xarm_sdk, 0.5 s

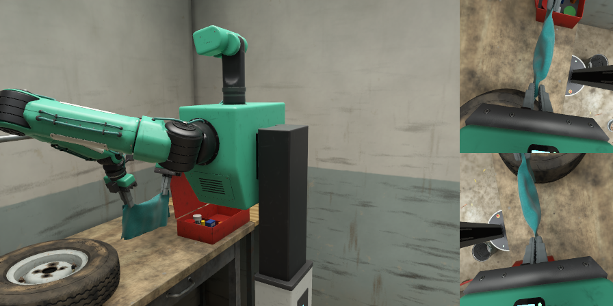R 447 -77 247, 0 34 -94, 100 -1 0, 2. L 451 107 250, 1 -34 -94, -100 -1 0, 9. Base. Camera -548 971 656, 53 -83 -17, -84 -54 -2
right.set_servo_cartesian([447.3, -76.5, 246.7, -179.8, -19.9, 89.6])
right.set_gripper_position(18)
left.set_servo_cartesian([450.9, 106.9, 249.8, -179.7, -20.1, -89.6])
left.set_gripper_position(72)
base.move(0.0, 0.0, 0.0)

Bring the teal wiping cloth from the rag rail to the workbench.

right.set_servo_cartesian([450.0, -86.9, 176.8, -179.8, -19.8, 89.6])
right.set_gripper_position(0)
left.set_servo_cartesian([453.8, 96.2, 180.2, -179.5, -20.2, -89.8])
left.set_gripper_position(53)
